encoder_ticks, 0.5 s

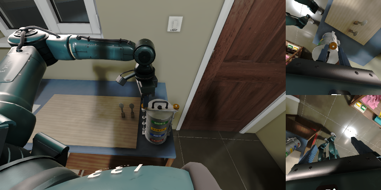R joints 165 93 -134 127 -72 115 -111, 281 -380 379, 0 1 -100, -48 -88 -1, 110. L joints 99 44 -97 113 96 -86 -166, 415 157 268, 0 0 -100, 81 59 0, 33. Torso joints 480. Base. Head 23 43. Camera 106 32 613, 67 29 -68, 39 -92 0
3920,3101,526,3496,1231,3362,783,110,3179,2545,942,3329,3139,1064,162,33,480,0,0,2048,2309,2537

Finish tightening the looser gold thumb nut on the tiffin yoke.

3921,3102,527,3497,1231,3362,784,110,3217,2450,968,3252,3191,1029,345,33,481,0,0,2048,2307,2536
